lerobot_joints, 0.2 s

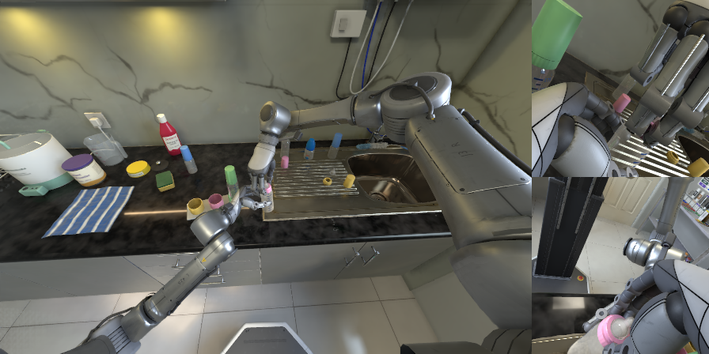R joints 94 33 -106 72 -34 76 73, 552 -12 1011, -3 -8 -100, -84 55 -2, 30, tips 15 27 134, 26 73 135, 7 72 135, -11 47 60. L joints 8 22 -42 121 2 -37 99, 550 -16 955, 19 -93 -31, -98 -20 0, 33, tips 15 -26 134, 25 -75 135, 7 -77 135, -11 -75 131. Torso joints 765. Camera 137 -3 1467, 71 -2 -70, -3 -100 0
{"right_j1.pos": 94.2, "right_j2.pos": 33.5, "right_j3.pos": -105.5, "right_j4.pos": 71.8, "right_j5.pos": -34.0, "right_j6.pos": 76.3, "right_j7.pos": 72.5, "right_grip.pos": 28, "right_thumb_x.pos": 14.7, "right_thumb_y.pos": 26.8, "right_thumb_z.pos": 133.9, "right_index_x.pos": 26.3, "right_index_y.pos": 72.7, "right_index_z.pos": 135.1, "right_middle_x.pos": 7.0, "right_middle_y.pos": 72.4, "right_middle_z.pos": 135.0, "right_ring_x.pos": -10.7, "right_ring_y.pos": 47.1, "right_ring_z.pos": 60.2, "left_j1.pos": 8.3, "left_j2.pos": 22.0, "left_j3.pos": -41.5, "left_j4.pos": 120.6, "left_j5.pos": 2.5, "left_j6.pos": -36.6, "left_j7.pos": 99.1, "left_grip.pos": 32, "left_thumb_x.pos": 14.6, "left_thumb_y.pos": -26.1, "left_thumb_z.pos": 133.5, "left_index_x.pos": 25.2, "left_index_y.pos": -74.5, "left_index_z.pos": 135.4, "left_middle_x.pos": 7.1, "left_middle_y.pos": -76.7, "left_middle_z.pos": 134.6, "left_ring_x.pos": -11.1, "left_ring_y.pos": -74.8, "left_ring_z.pos": 131.3, "t1.pos": 765.1}

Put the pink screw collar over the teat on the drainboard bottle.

{"right_j1.pos": 93.9, "right_j2.pos": 33.7, "right_j3.pos": -105.5, "right_j4.pos": 71.8, "right_j5.pos": -33.9, "right_j6.pos": 75.9, "right_j7.pos": 72.7, "right_grip.pos": 14, "right_thumb_x.pos": 17.7, "right_thumb_y.pos": 68.7, "right_thumb_z.pos": 116.0, "right_index_x.pos": 22.9, "right_index_y.pos": 51.8, "right_index_z.pos": 128.0, "right_middle_x.pos": 5.3, "right_middle_y.pos": 51.9, "right_middle_z.pos": 126.0, "right_ring_x.pos": -10.7, "right_ring_y.pos": 46.5, "right_ring_z.pos": 60.3, "left_j1.pos": 8.4, "left_j2.pos": 22.0, "left_j3.pos": -41.5, "left_j4.pos": 120.8, "left_j5.pos": 2.4, "left_j6.pos": -36.9, "left_j7.pos": 99.2, "left_grip.pos": 18, "left_thumb_x.pos": 14.6, "left_thumb_y.pos": -66.2, "left_thumb_z.pos": 117.5, "left_index_x.pos": 22.5, "left_index_y.pos": -50.0, "left_index_z.pos": 127.2, "left_middle_x.pos": 6.5, "left_middle_y.pos": -66.5, "left_middle_z.pos": 131.3, "left_ring_x.pos": -10.9, "left_ring_y.pos": -68.9, "left_ring_z.pos": 130.1, "t1.pos": 765.1}
